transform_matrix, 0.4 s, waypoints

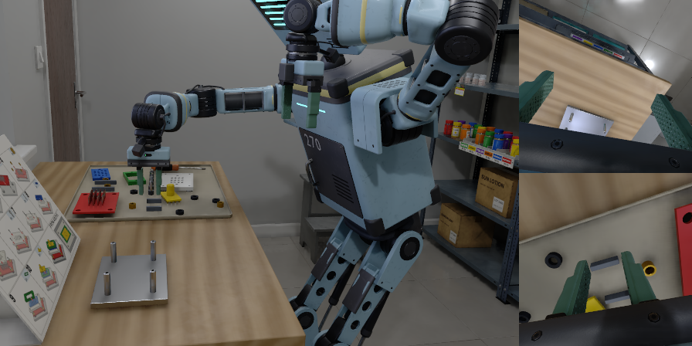R 585 -105 76, -1 0 -100, 96 -26 -1, 36. L 332 277 337, 0 0 -100, 0 100 0, 110. Base. Camera 801 1198 491, -37 -89 -26, -93 37 5
right matrix: 0.265 0.964 -0.005 0.585 0.964 -0.265 0.001 -0.105 0.000 -0.006 -1.000 0.076; gripper: 0.036
left matrix: -1.000 0.000 -0.001 0.332 0.000 1.000 0.000 0.277 0.001 0.000 -1.000 0.337; gripper: 0.110
base: 0.000 0.000 0.000

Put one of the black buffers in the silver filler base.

right matrix: 0.265 0.964 -0.005 0.536 0.964 -0.265 0.001 -0.097 0.000 -0.005 -1.000 0.085
left matrix: -1.000 0.000 -0.001 0.331 0.000 1.000 0.000 0.277 0.001 0.000 -1.000 0.338
